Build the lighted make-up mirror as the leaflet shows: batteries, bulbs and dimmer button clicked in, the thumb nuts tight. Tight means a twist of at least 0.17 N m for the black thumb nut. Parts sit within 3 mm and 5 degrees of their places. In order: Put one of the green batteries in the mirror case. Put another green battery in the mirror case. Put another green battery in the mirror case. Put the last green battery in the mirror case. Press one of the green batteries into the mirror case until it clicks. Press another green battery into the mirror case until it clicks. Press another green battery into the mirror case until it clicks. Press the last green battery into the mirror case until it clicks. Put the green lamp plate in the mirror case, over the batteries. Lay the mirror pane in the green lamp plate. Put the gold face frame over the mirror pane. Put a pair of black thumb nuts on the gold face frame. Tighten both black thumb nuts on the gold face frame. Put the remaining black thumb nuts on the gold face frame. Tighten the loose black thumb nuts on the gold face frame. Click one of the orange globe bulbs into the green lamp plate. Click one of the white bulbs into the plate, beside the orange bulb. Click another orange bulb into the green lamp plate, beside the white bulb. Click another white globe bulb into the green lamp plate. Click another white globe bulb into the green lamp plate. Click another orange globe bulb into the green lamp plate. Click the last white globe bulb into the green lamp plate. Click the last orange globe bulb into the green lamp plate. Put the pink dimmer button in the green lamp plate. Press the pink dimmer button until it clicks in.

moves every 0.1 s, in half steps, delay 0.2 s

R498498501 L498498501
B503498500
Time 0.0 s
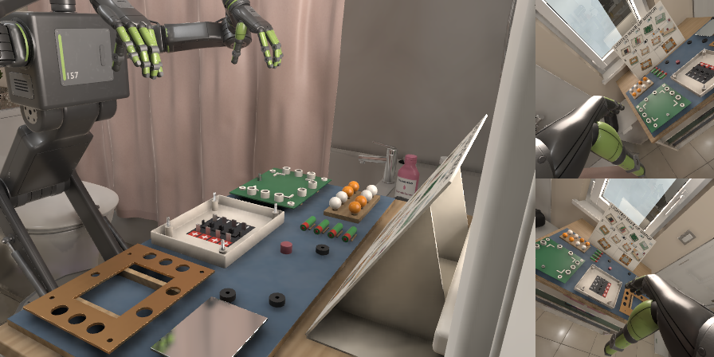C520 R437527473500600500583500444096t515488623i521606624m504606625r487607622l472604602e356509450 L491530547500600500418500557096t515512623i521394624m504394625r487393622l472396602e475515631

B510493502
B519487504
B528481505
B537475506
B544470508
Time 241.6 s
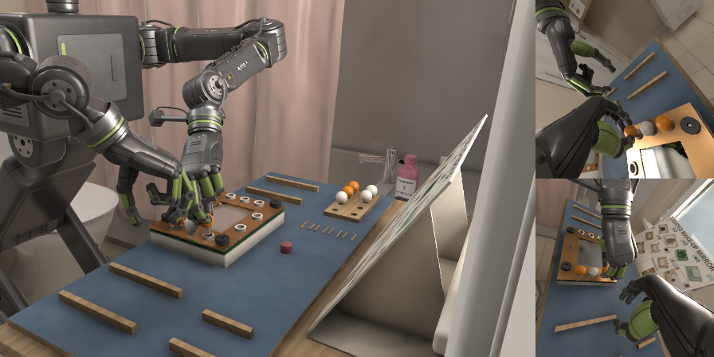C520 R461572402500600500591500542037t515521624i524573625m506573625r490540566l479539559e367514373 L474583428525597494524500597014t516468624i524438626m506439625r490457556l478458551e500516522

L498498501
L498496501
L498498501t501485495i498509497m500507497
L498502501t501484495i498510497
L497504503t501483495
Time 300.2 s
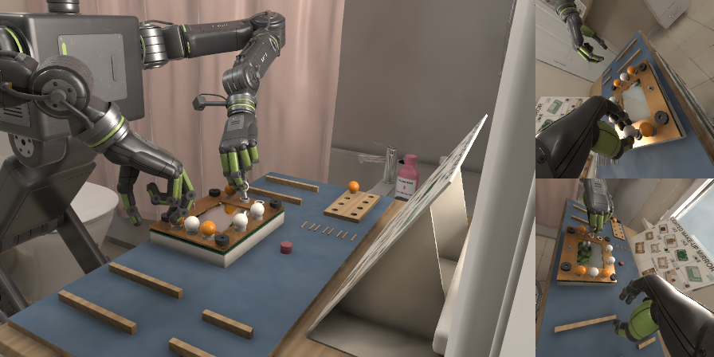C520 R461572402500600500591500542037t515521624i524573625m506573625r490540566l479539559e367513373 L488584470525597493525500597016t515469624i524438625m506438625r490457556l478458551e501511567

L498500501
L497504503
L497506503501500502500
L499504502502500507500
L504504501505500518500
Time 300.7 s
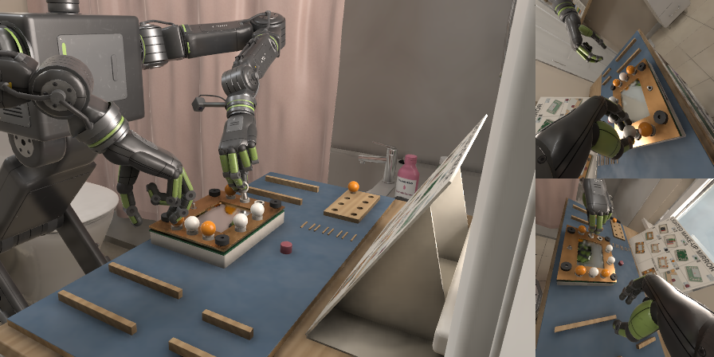C520 R461572402500600500591500542037t515521624i524573625m506573625r490540566l479539559e367513373 L488585471525597494525500597016t515469624i524438625m506438625r490457556l478458551e501512567

L510504501507500529500
L513502497506500531500
L511502499505500526500t503483495i499509497m499510496
L506500500503500518500e503506490
hold
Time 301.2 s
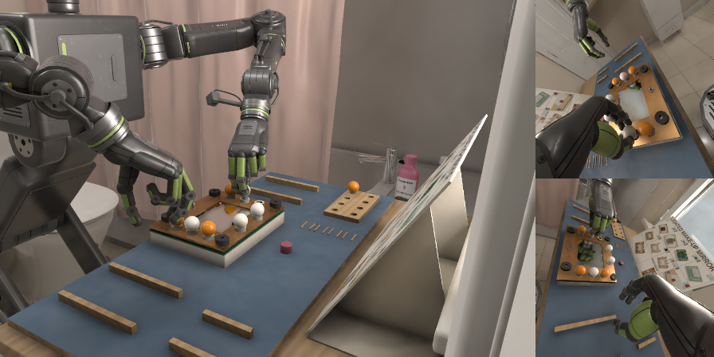C520 R461572402500600500591500542037t515521624i524573625m506573625r490540566l479539559e367513373 L490586470505600499525500597016t515469624i524438625m506438625r490457556l478458551e501511565

Lm500509497
hold
L498500501
L499508502
L499516502
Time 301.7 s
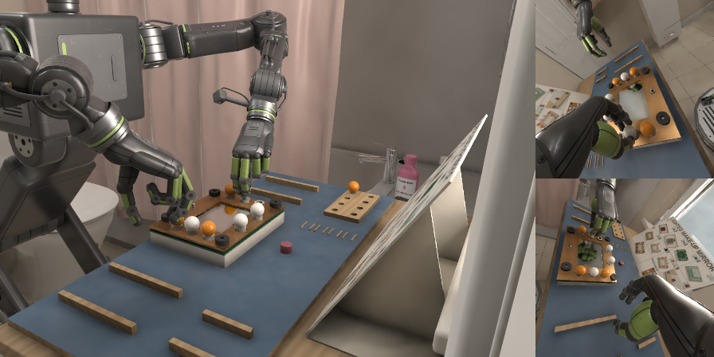C520 R461572402500600500591500542037t515521624i524573625m506573625r490540566l479539559e367513373 L490586470500600500525500597015t515469624i524438625m506439626r490457556l478458551e501511564

L499522502
L499530504
L499534504t502480493i498510497m500509495
L499540504t502477492i498511496m500510495
hold
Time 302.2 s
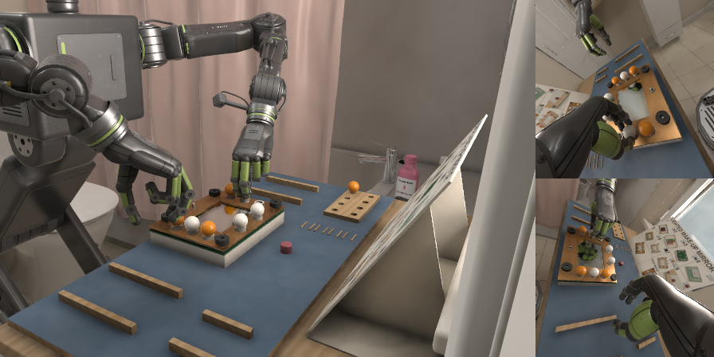C520 R461572402500600500591500542037t515521624i524573625m506573625r490540566l479539559e367513373 L490588470501600499525501597016t515470624i524439625m506440625r490457556l478458551e502513564

L500538506504500501500
hold
hold
L500520508
L500504506
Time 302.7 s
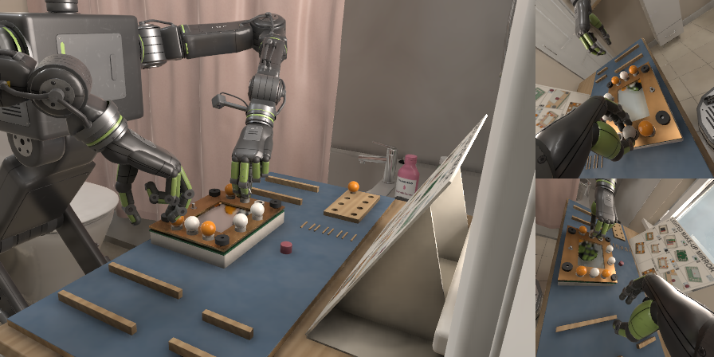C520 R460572403500600500591500542037t515521624i524573625m506573625r490540566l479539559e368513373 L490588469501600499525501597016t515472624i524440624m506441624r490457556l478458551e502513563

L498494506
L499488504t502478493
L499488504
hold
hold
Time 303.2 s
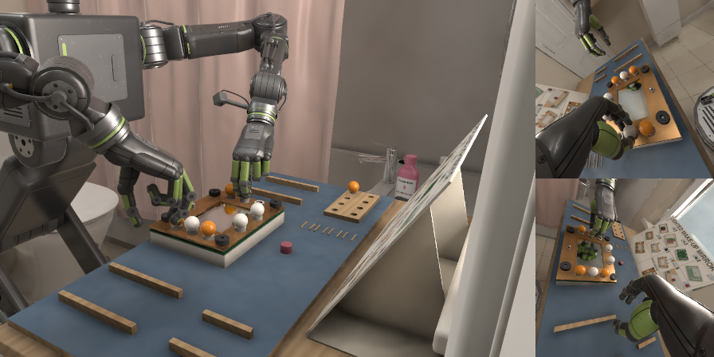C520 R461572402500600500591500542037t515521624i524573625m506573625r490540566l479539559e367513373 L490587470500600501525499597016t515470624i524438625m506440625r490457556l478458551e502513564

Lt502481493
Lt501485496i498509498m500509496
L498488501t500495499i499503499m500503499
L498486501t500501500i500499500m500499500
L497482503t500503500i500497500m500497500
L501482504t500506500i501494500m500494500
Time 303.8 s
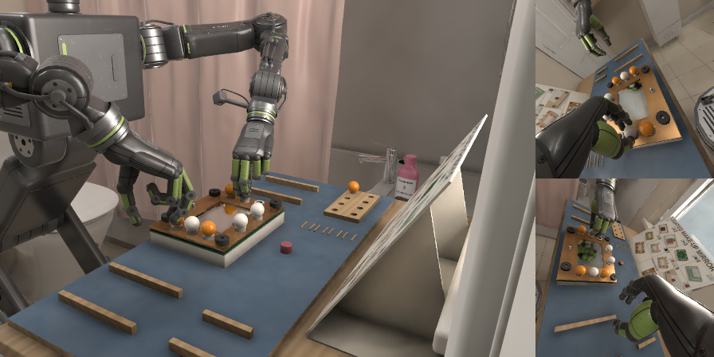C520 R461572402500600500591500542037t515521624i524573625m506573625r490540566l479539559e367513373 L490587470500600500525500597016t515470624i524438625m506439626r490457556l478458551e501512564

L516484509500498500500t500512500i500488500m500486500r500502504l501502503
L535486518500496500500r500501503l500501503
L561492533500494500500t500506500i499493500r500502507l501502505e492504531
L580498547500492500500r500500504l500501503
L590498552500490500500r500500504
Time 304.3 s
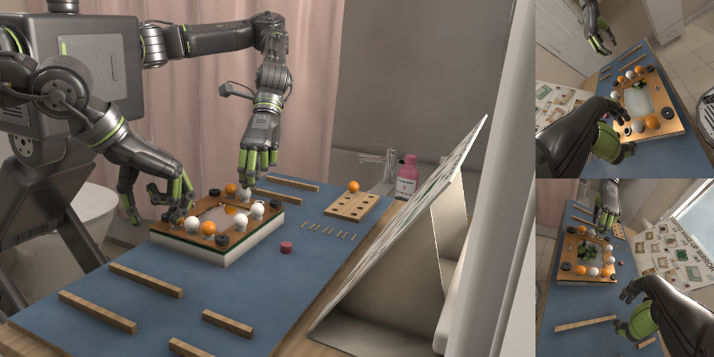C520 R461572402500600500591500542037t515521624i524573625m506573625r490540566l479539559e367513373 L498583473501600500522500598041t515481624i524425625m506425626r490459560l478460554e500512569

L593498553500488500500r500500502l500500502
L594498551500488500500r500500502
L592498550500490500500e497510512
L592498550501490498500r500500501l501500502
L594498551501488498500r500501501
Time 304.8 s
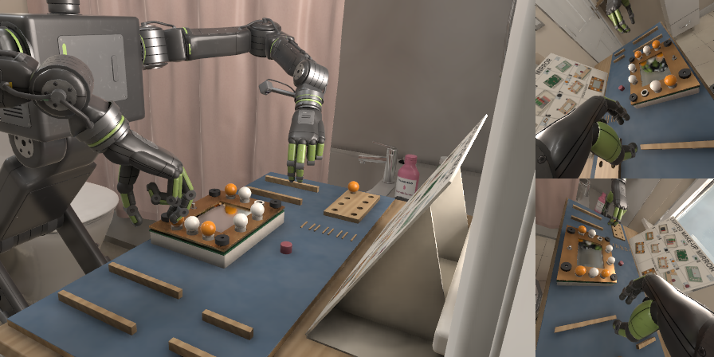C520 R461572402500600500591500542037t515521624i524573625m506573625r490540566l479539559e367513373 L523582487500600500512500599042t515482624i524425625m506424626r490459565l478460558e498517577

L594498551500488500500
L592500550500490500500r500501501
L583512546501492498500
L572524539501492498500e512518472
L543534524e511514474
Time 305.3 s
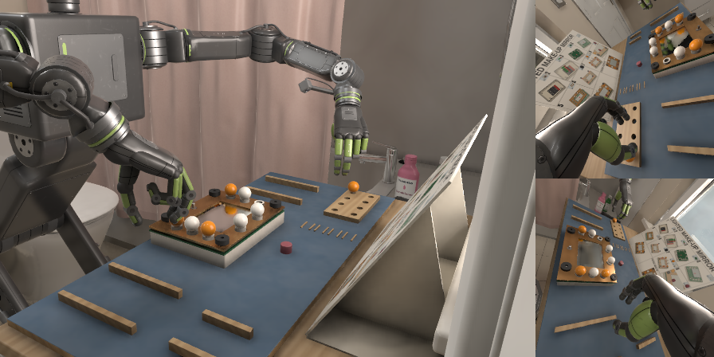C520 R461572402500600500591500542037t515521624i524573625m506573625r490540566l479539559e367513373 L549584500500600500503500600042t515482624i524425625m506424626r490460566l479461559e499521575

L516536509e504518485
L501522502502498499500e505512491
hold
L498496499
hold
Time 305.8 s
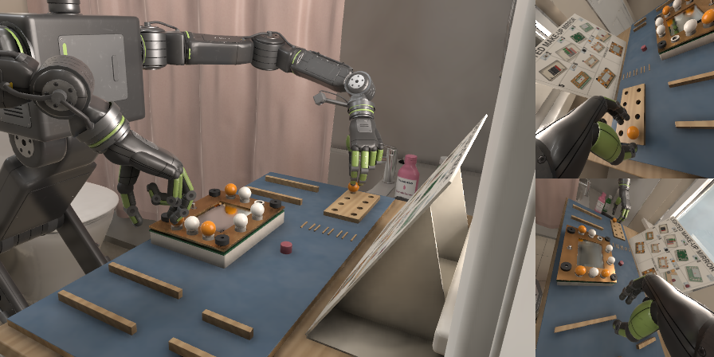C520 R461572402500600500591500542037t515521624i524573625m506573625r490540566l479539559e367513373 L555591503500600500500500600042t515482624i524425625m506424626r490460566l479461559e500525572

hold
L498498501
L498504501t500489500i500512500m500512500
L498516501498500499500
L498520501t500489500i500512500m500512499
L498516501t500497500
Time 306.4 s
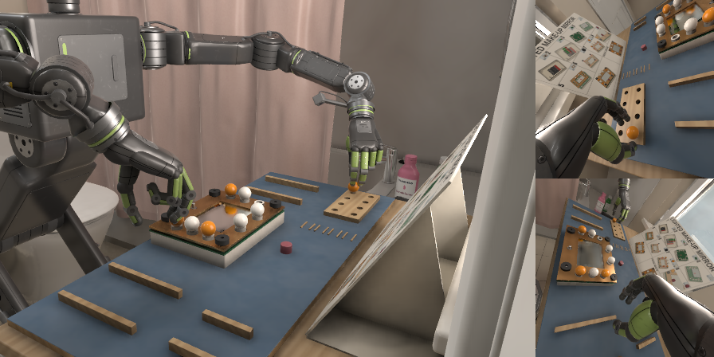C520 R461572402500600500591500542037t515521624i524573625m506573625r490540566l479539559e367513373 L555592503500600500500500600031t515476624i524431626m506430626r490460566l479461559e500525572

L498510501t500498500m500503500
Lt500497499i499502499m500502499
L499502502t501488497i498506498m500505498r500499498l500500498
Lt502480493i498511496m500509496r500500497
L498498501t503479493i498512496r500500497l501500497
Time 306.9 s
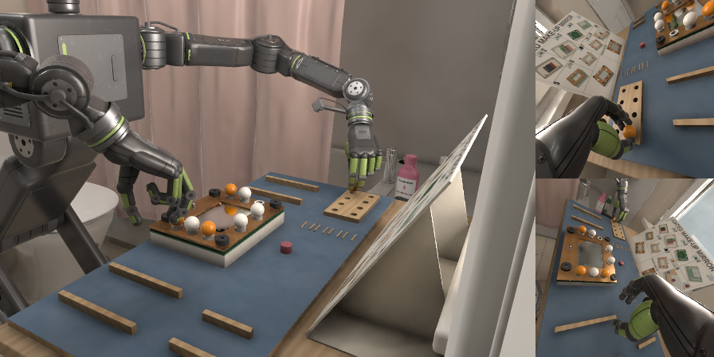C520 R461572402500600500591500542037t515521624i524573625m506573625r490540566l479539559e367513373 L555595503501600500500500600018t515471624i524437626m506438625r490460566l479461559e500527572

L498492501t502479493i498513496m499510496r500500497
L498480501m499511496r500500497l501499498
L498460501r500500497l500500498
L482446491501502498500r500500497l500500498
L457440474499506496500e493464519
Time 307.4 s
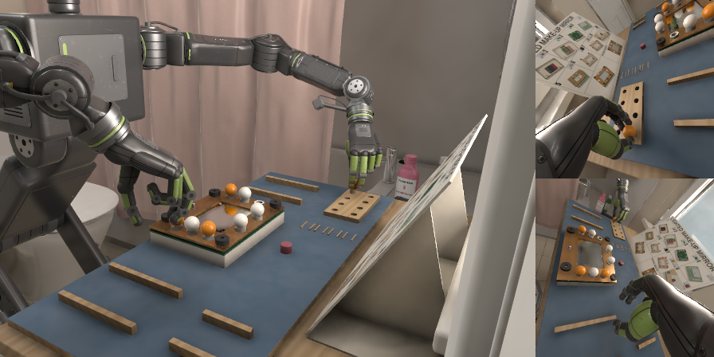C520 R461572402500600500591500542037t515521624i524573625m506573625r490540566l479539559e367513373 L555593503500600500500500600016t515469624i524438626m506439625r490460561l479460555e500526572

L433454459500508492500t503479493r500499497l500499498e492462521
L417476448501510490500
L408494443499512489500
L408496442499510489500m500509496r500499499l500499498
L406498443499510489500e503480490
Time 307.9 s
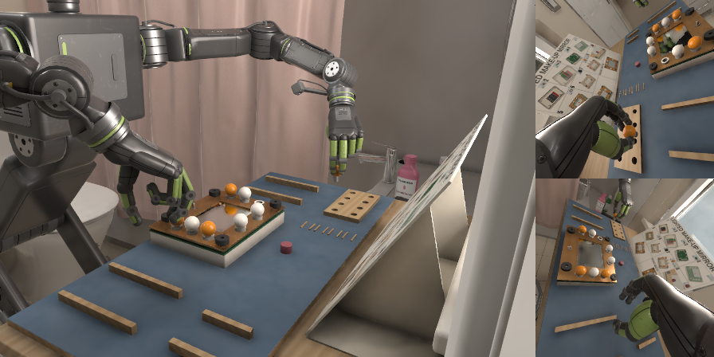C520 R461572402500600500591500542037t515521624i524573625m506573625r490540566l479539559e367513373 L540582493507600500507499600016t515469624i524438626m506439625r490459558l478459553e498518577

L406498443497512489500e505476481
L406498443497512489500t503480493r499499499e507476475
L406500443499512489500e510476463
L408498443496510491500e511472453
L411498446496510491500e511480451
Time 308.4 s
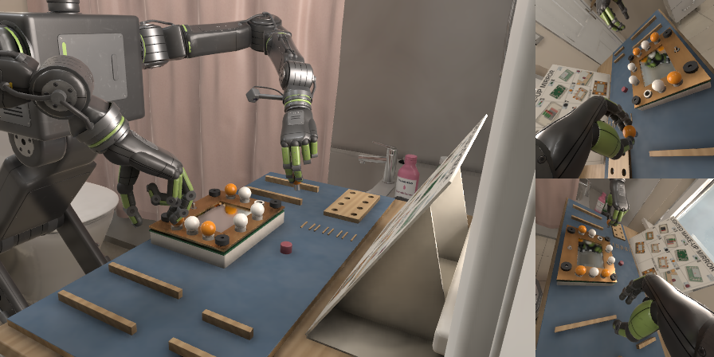C520 R461572402500600500591500542037t515521624i524573625m506573625r490540566l479539559e367513373 L512582476519598497518499598016t515469624i524438626m506439625r490458556l478458551e499511573

L425500455498510491500e511490453
L450506470498506493500e508498463
L471508486e505506481
hold
L498498501
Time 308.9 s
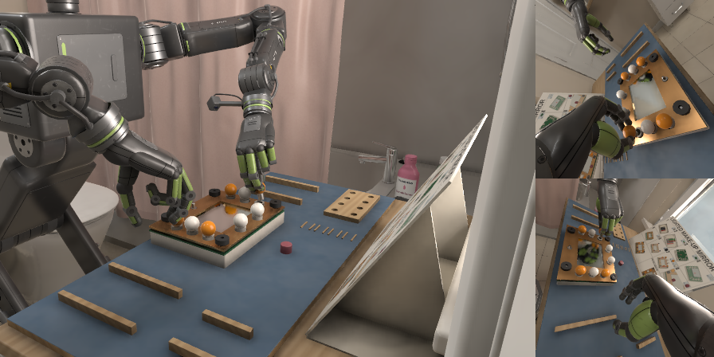C520 R461572402500600500591500542037t515521624i524573625m506573625r490540566l479539559e367513373 L496583466525596494525500597016t515469624i524438626m506439625r489458556l478458551e501508562

hold
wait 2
L499500502
L501502502
L499504502
L498506501
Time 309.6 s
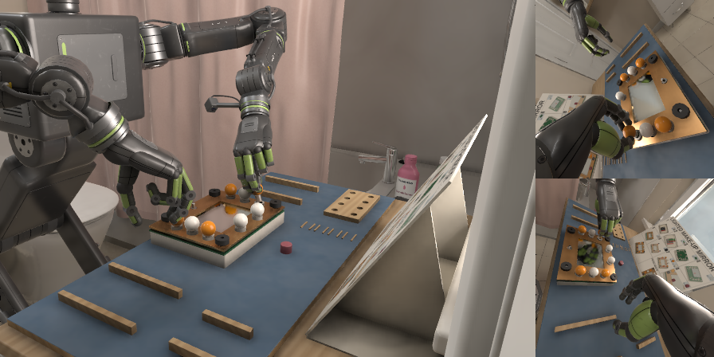C520 R461572402500600500591500542037t515521624i524573625m506573625r490540566l479539559e367513373 L496584466525597493525500597016t515469624i524438626m506439625r489458556l478458551e501509562

L498504501501500502500
L499504502502500507500
L506504502505500518500
L511504499507500527500
L513502497507500529500
